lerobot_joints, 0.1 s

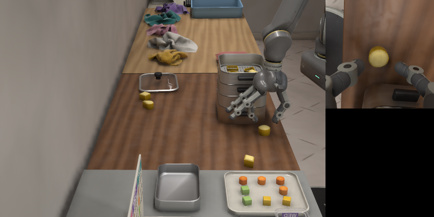R joints -61 18 -35 142 15 25 6, 373 150 66, 8 -1 -100, 99 -8 8, 48, tips 0 -37 176, 30 124 157, 0 35 178, -30 125 157. Torso joints 716. Base. Camera 972 1703 788, -14 -91 -39, -99 16 -2
{"j1.pos": -60.6, "j2.pos": 17.5, "j3.pos": -35.1, "j4.pos": 141.8, "j5.pos": 15.3, "j6.pos": 24.5, "j7.pos": 5.6, "grip.pos": 32, "thumb_x.pos": 0.0, "thumb_y.pos": -36.7, "thumb_z.pos": 176.2, "index_x.pos": 30.3, "index_y.pos": 124.3, "index_z.pos": 157.0, "middle_x.pos": 0.0, "middle_y.pos": 34.9, "middle_z.pos": 178.1, "ring_x.pos": -30.3, "ring_y.pos": 124.6, "ring_z.pos": 157.1, "t1.pos": 715.8, "forward.pos": 0.0, "left.pos": 0.0, "turn_left.pos": 0.0}

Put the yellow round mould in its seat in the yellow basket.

{"j1.pos": -58.4, "j2.pos": 18.7, "j3.pos": -32.9, "j4.pos": 141.7, "j5.pos": 17.2, "j6.pos": 23.3, "j7.pos": 3.5, "grip.pos": 32, "thumb_x.pos": 0.0, "thumb_y.pos": -36.8, "thumb_z.pos": 176.1, "index_x.pos": 30.3, "index_y.pos": 123.5, "index_z.pos": 157.8, "middle_x.pos": 0.0, "middle_y.pos": 35.1, "middle_z.pos": 178.1, "ring_x.pos": -30.3, "ring_y.pos": 124.9, "ring_z.pos": 157.2, "t1.pos": 715.7, "forward.pos": 0.0, "left.pos": 0.0, "turn_left.pos": 0.0}
